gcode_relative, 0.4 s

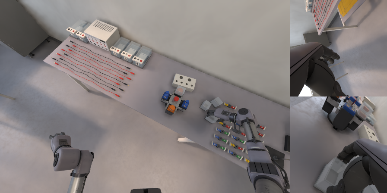R 362 -525 49, -1 0 -100, 65 76 0, 54, tips 15 12 124, 24 81 125, 5 81 125, -11 40 64, -27 38 58. L 189 449 262, -34 69 -63, -94 -21 27, 96, tips 15 12 123, 26 -105 124, 5 -106 125, -16 -106 122, -40 -102 103. Base. Camera 216 -2 916, 36 -1 -93, -3 -100 0

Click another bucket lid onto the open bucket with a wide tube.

T1 G91 G1 X3.8 Y16.0 Z35.4 A0.0 B0.0 C0.5 S38.6
T1 M100 (thumb) 1.1 5.2 -2.0
T1 M100 (index) -1.0 -4.7 -1.1
T1 M100 (middle) 0.0 -4.4 -1.3
T1 M100 (ring) -0.1 0.3 -2.7
T1 M100 (little) -0.1 0.0 -3.0
